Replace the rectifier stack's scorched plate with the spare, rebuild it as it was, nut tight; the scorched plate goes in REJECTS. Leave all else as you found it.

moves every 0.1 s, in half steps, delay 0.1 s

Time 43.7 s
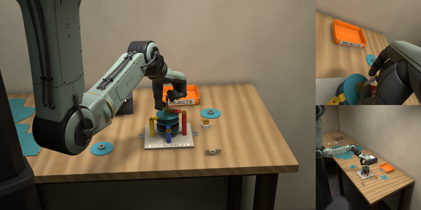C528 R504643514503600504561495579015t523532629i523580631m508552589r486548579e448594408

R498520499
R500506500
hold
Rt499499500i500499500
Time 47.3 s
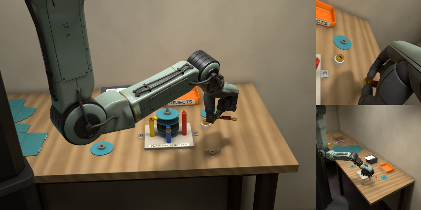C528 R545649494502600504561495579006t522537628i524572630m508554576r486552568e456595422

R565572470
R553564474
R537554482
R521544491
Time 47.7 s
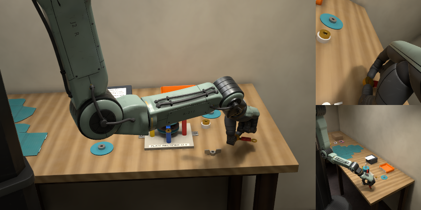C528 R558664488502600504561495579006t522537628i524572630m508554576r486552568e465595426

R505536498
R500522500
hold
hold
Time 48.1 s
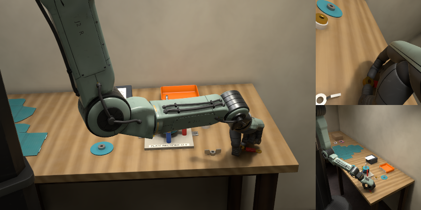C528 R560670487503600504561495579006t522537628i524572630m508554576r486552568e467595426

Rt501509497i502491496
Rt500504499i500496499
R500502500t500499500i499500500
Ri500501500
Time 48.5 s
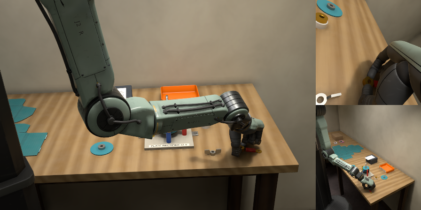C528 R560670487503600504561495579007t522537628i524572631m508554576r486552568e466595426

Rt500499500
Rt500499500i500501500
Rt500497500i499502499
Rt500494501i499505499
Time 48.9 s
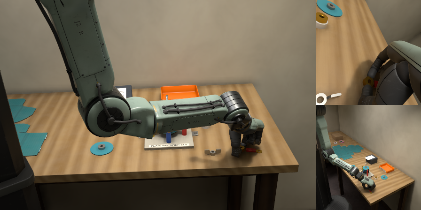C528 R560670487503600504561495579009t522536628i524573631m508554576r486552568e467595426

Rt500494501
Rt500495500i500502500
R499500502t501495500i500502500m500499502r500499502
R497480501500498500500t500495501i499504501m500499507r500498506
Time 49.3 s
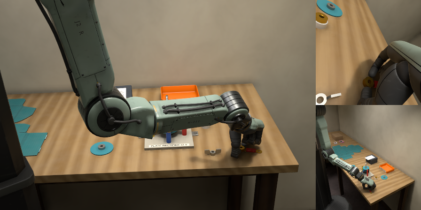C528 R560670487503600504561495579016t522530628i524578630m508554576r486552568e467595426

R494454503500496500500m500498509r500497508
R473438512500488500500t500501501m500499509r500498508
R448434524500476500500t500504500m500500507r500499506
R435434530500468500500t500504500
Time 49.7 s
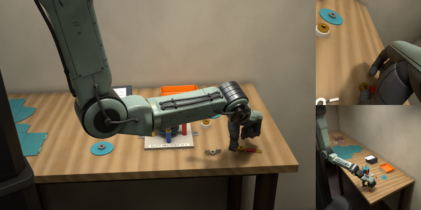C528 R556660489503600504555495583020t522527629i523582631m508552586r486549577e462595425

R433432534502466501500
R432432536501464503500m500500501r500500501
R431434533501464503500
R431436535501466503500
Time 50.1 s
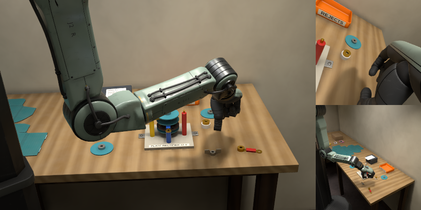C528 R541645497502600505532495595017t523531629i523582631m508552589r486549579e458595423

R428440535501464503500
R427448537502464501500
R431458535502464501500
R434470532501464503500
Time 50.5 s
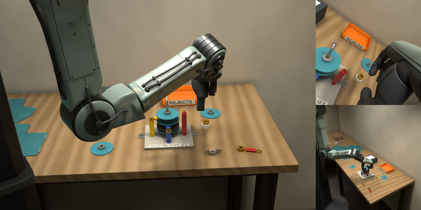C528 R527634503501600506510494599017t522531629i523582631m508552589r486549580e458595423

R441478529501464503500
R443486528501462503500
R445490529501462503500
R448502528501468503500
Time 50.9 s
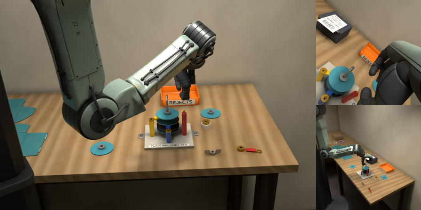C528 R511628511499600506478494597017t522531629i523582631m508552589r486549580e460595426

R455518523499472502500
R472544514502482501500
R490566506502494501500
R498572499
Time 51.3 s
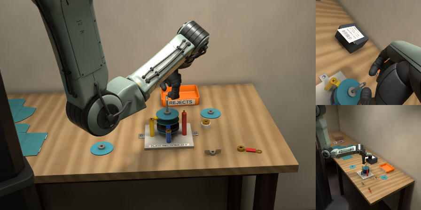C528 R504633515498600505462494592017t522531629i523582631m508552589r486549580e461595427

R501562498
R501548498
R500536500
R500520500
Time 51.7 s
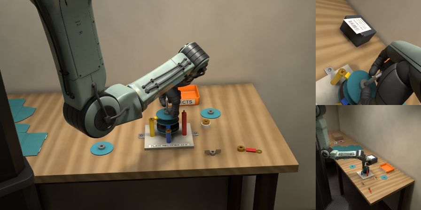C528 R503647515497600505462494592017t522531629i523582631m508552589r486549580e460595426

hold
hold
Rt500502500i501497500
Rt500504500i501495500
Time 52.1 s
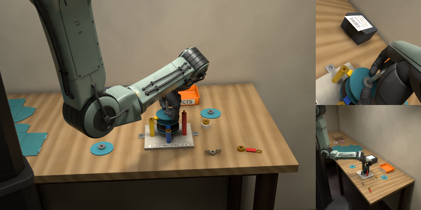C528 R504649515497600505462494592017t522531628i523582630m508552589r486549580e460595426

hold
Rt500503500i500495500
Rt500502500i500495500
Rt500499500i500495500
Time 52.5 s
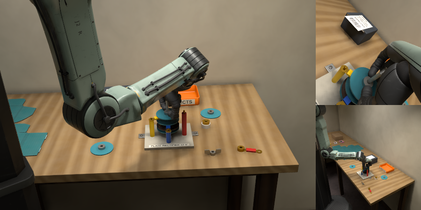C528 R504649515498600505462494592009t522535628i524575630m508552589r486549580e460595426

Rt500497500i501495500
Rt500503499i500497498r500500499
Rt501510497i502492496m500500497r500500497
Rt501516494i502488493m500500496r500500496
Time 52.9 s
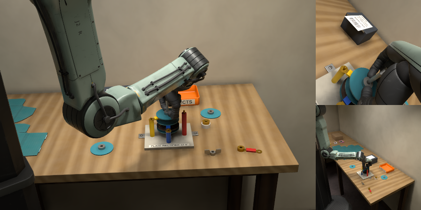C528 R504649515498600505462494592008t522535628i524572630m508552589r486549579e460595426

hold
Rt502516494i503485493m500500496r500500497
Rm500500496r500500497
Ri503485492m500500496r500500497
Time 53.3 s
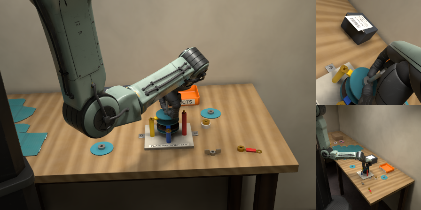C528 R504649515498600505462494592006t522537628i525572631m508552583r486549574e460595426

Rm500500496r500501497
Rm500500496r500501497
hold
R498496499m500501497r500501497
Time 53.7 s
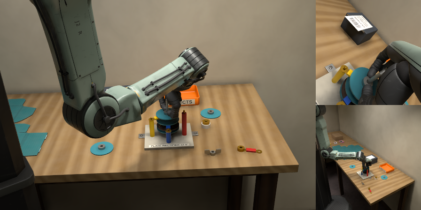C528 R504649515498600505462494592006t522537628i525572631m508552578r486550571e460595426

R498478499
R500458500
R500438500m500501499r500501498
R500428500
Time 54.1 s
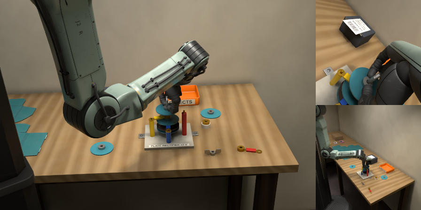C528 R504640515498600506462494592007t522537629i524572631m508554576r486551568e460595426

R499426502496500498500
R511436504492502498500
R538458510492508498500
R567486514494514499500
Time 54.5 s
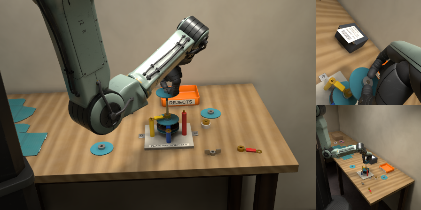C528 R507627515500600502465498594007t523537629i524572631m508554576r486551567e464595430

R586512518496518500500
R595530518498518499500
R593544517500516500500
R587554516501516498500
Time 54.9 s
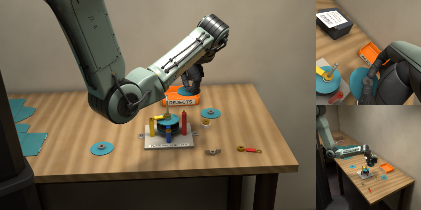C528 R527633519499600499477500597007t523537629i524572631m508554576r486551567e475592438

R580562517501514498500
R574570516501512498500
R573574513502512496500
R570572514500512496500
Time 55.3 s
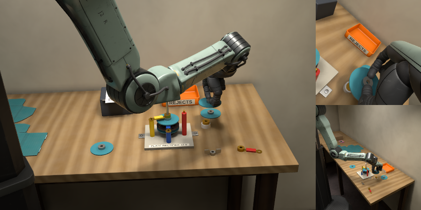C528 R544648523498600500487500599007t523537629i524572631m508554576r486551567e485589443

R567566512499512497500
R560562511501510498500
R548558508502508496500
R535552508502506496500
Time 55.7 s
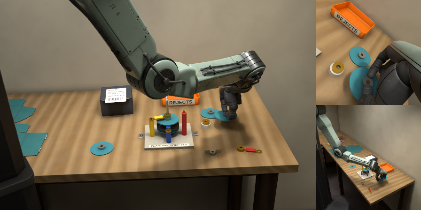C528 R557662525499600499494501600007t523537629i524572631m508554576r486551567e496583449

R519544503
R506536501501502498500
R500520500
R500506500
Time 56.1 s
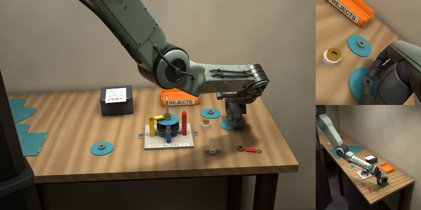C528 R560669526499600500496500600007t523537629i524572631m508554576r486551567e501580451

hold
hold
Rt501509496i501491496
Rt500501500i500499500
Rt500499500i500501500
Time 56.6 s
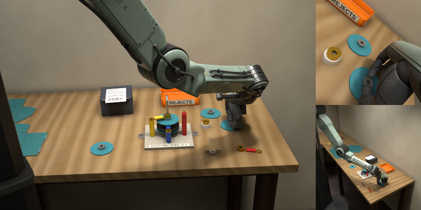C528 R560669525500600500496500600007t523537629i524572631m508554576r486551567e500580451

R498504499
Rt500499500i500501500
Rt500498500i500501500
R500502500t500494501i499505500
Rt500493501i499509500m500499506r500498505
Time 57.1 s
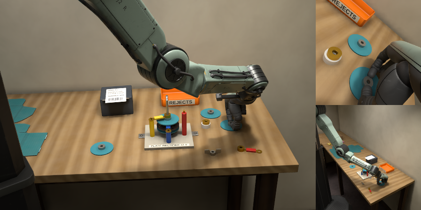C528 R560670525500600500496500600011t523534629i524574630m508554576r486551567e500580451

Rt500494500i499509500m500498509r500499506
Ri499507500m500498509r500499506
R497490501t499500500i499503501m500500508r500499509
R491462500500498500500t500501499i500499500
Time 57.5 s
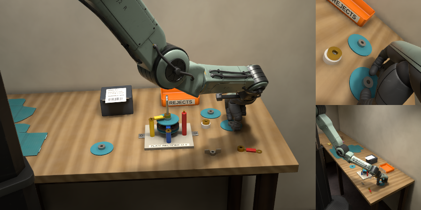C528 R560669525499600500496500600020t522528629i523583630m508552585r486550573e500580451

R480442496500494500500t501506498i501494498m500500501r500499503
R457438490500488500500t500501500i500499500m500500501r500500501
R442438489502484501500i500500501
R432434487502480501500t500503500i500497500m500500499r500500499
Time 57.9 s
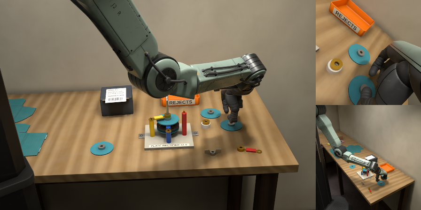C528 R555659524500600500491500600015t523532628i523580629m508552588r486549579e493585447

R425428486501478503500t500501500i500499500m500500501r500500501
R424426485501478503500t500502499i500497499m499500500r500499500
R421428486501476503500t500499501i500502501m500500501r500500501
R416434483501474503500
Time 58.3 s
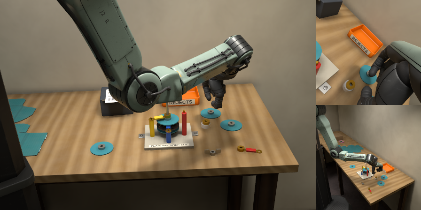C528 R539643522500600502476498597014t523533628i523579630m508552589r486548579e482590441

R409442482503474504500
R405454482503470504500
R402468483501466503500
R411494483500466504500
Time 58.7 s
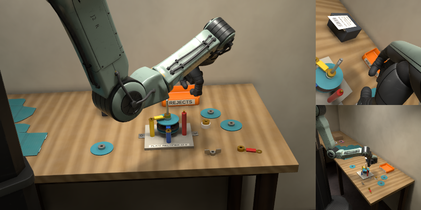C528 R516629517499600504454496589015t523532629i523581631m508552589r486549580e471593436

R425522486502472505500
R456552494503484504500
R485576498
R498578499499498502500
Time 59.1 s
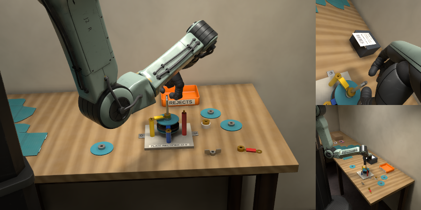C528 R503637515497600504440495580015t523532629i523581631m508552589r486549580e466594432

R501570498
R500552500
R498536499
R500518500
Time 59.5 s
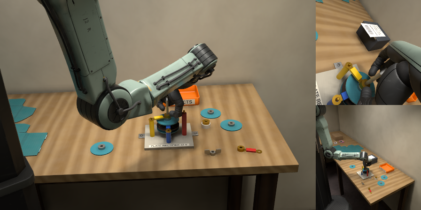C528 R503650515496600504439495579015t523532629i523581631m508552589r486549580e466594432

hold
hold
Rt500502500i500498500
Rt499505500i500495500
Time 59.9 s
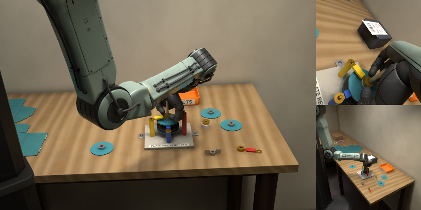C528 R503652515496600504439495579015t523532629i523581631m508552589r486549580e466594432

hold
Rt500503500i501495500
Rt501497500i501495500
Ri501495500
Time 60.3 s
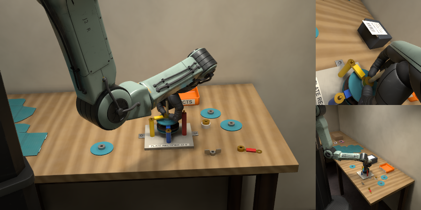C528 R503652515497600504439495579008t522536629i524574631m508552589r486549580e466594432

Ri500495500
Rt500500499i500499499
Rt500505498i501497498m500500499r500500499
Rt500509497i501493496m500500496r500500496
Rt501511496i502490495
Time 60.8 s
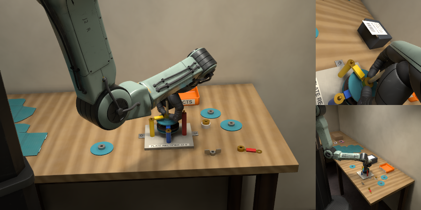C528 R503652515497600504439495579008t523534628i524571630m508552589r486549579e466594432

Rm500500496r500500496
Rt501510496i502489495m500500496r500500497
Rm500500496r500500497
Rm500500496r500501497
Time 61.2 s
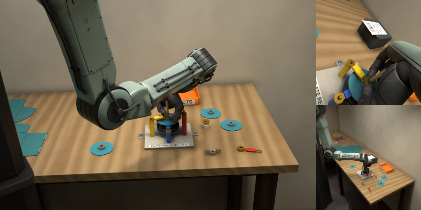C528 R503652515497600504439495579006t523537628i524571630m508553583r486549574e466594432

R498498499m500500496r500501497
R500486500
R500472500m500500497r500501497
R500454500
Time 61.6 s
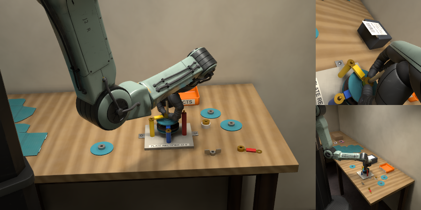C528 R503651515497600504439495579006t523537628i524571631m508553579r486550571e466594432

R500440500m500501498r500501498
R500432500
R502430501m500501499r500501499
R508436511
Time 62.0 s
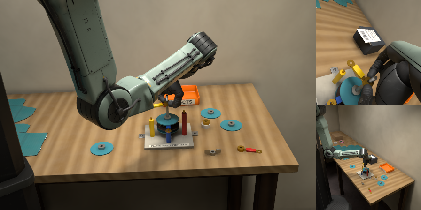C528 R503636515497600504439495579006t523537628i524571631m508554576r486551568e467594433

R517448528
R530486549
R541530566
R541560566
